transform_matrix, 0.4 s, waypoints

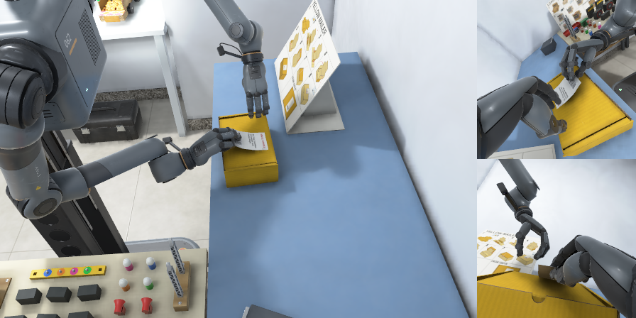R 421 81 109, 76 49 -43, 56 -16 82, 0, tips 17 42 123, 24 54 124, 6 58 124, -14 43 57. L 488 170 139, -1 0 -100, -9 100 0, 34, tips 17 -22 123, 26 -72 124, 6 -72 124, -15 -72 121. Base. Camera 455 -791 932, -2 69 -72, 100 -5 -8
right matrix: -0.328 0.556 0.763 0.421 0.859 -0.160 0.486 0.081 0.392 0.815 -0.426 0.109; gripper: 0.000; thumb: 0.017 0.042 0.123; index: 0.024 0.054 0.124; middle: 0.006 0.058 0.124; ring: -0.014 0.043 0.057
left matrix: -0.996 -0.093 -0.008 0.488 -0.093 0.996 -0.002 0.170 0.008 -0.001 -1.000 0.139; gripper: 0.034; thumb: 0.017 -0.022 0.123; index: 0.026 -0.072 0.124; middle: 0.006 -0.072 0.124; ring: -0.015 -0.072 0.121
base: 0.000 0.000 0.000

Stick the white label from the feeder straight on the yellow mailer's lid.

right matrix: -0.329 0.556 0.764 0.421 0.860 -0.159 0.485 0.082 0.391 0.816 -0.426 0.109; thumb: 0.018 0.047 0.121; index: 0.024 0.049 0.122; middle: 0.006 0.056 0.123; ring: -0.013 0.043 0.057
left matrix: -0.998 -0.058 -0.006 0.485 -0.058 0.998 0.002 0.101 0.006 0.002 -1.000 0.119; thumb: 0.017 -0.021 0.123; index: 0.025 -0.072 0.124
